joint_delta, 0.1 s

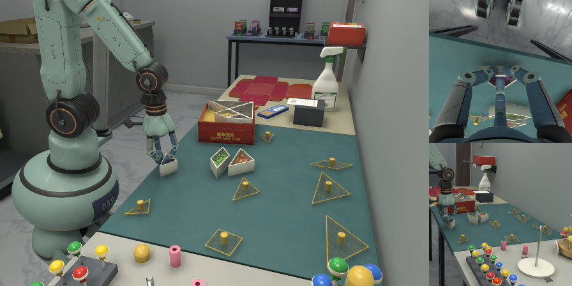R joints -8 -13 145 -2 35 -63, 229 35 43, 3 1 -100, 30 95 2, 12, tips 0 -13 147, 11 7 147, -13 7 147. Torso joints 167. Base. Camera 653 -774 537, -27 86 -44, 95 30 0

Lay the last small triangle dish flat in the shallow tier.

R500502502500496501490t500505500i495497499m505498500 B500500500
